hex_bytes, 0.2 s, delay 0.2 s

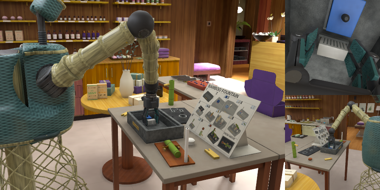R 52 564 1521, 0 100 -1, 94 0 35, 66. Base. Camera 606, 0 26 97, 100 0 0

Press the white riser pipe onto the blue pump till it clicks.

7767F76DE8038007D46A0800800800
